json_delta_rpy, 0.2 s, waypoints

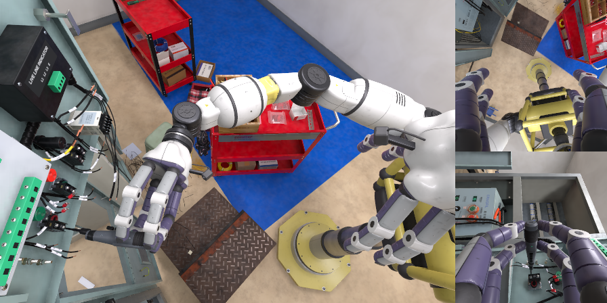R 941 203 1414, 9 99 10, 0 -10 100, 23, tips 29 -24 234, 29 25 234, -29 25 234, -29 -25 234. L 462 69 1502, 0 0 -100, -25 -97 0, 202, tips 29 117 235, 29 -117 235, -29 -117 235, -29 117 235. Camera 783 249 1960, -1 -46 -89, -99 -12 7

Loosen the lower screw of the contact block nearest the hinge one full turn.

{"right": {"position": {"x": 0.5, "y": -1.4, "z": 3.0}, "rotation": {"roll": 10.0, "pitch": 1.1, "yaw": 0.2}, "grip": 0.04, "thumb": {"thumb_x": -0.5, "thumb_y": 23.0, "thumb_z": -10.0}, "index": {"index_x": 1.0, "index_y": -31.0, "index_z": -13.0}, "middle": {"middle_x": 1.0, "middle_y": -31.0, "middle_z": -13.2}, "ring": {"ring_x": 1.0, "ring_y": 32.0, "ring_z": -14.1}}, "left": {"position": {"x": 0.0, "y": -0.2, "z": 0.0}, "rotation": {"roll": 0.0, "pitch": 0.1, "yaw": 0.0}}}
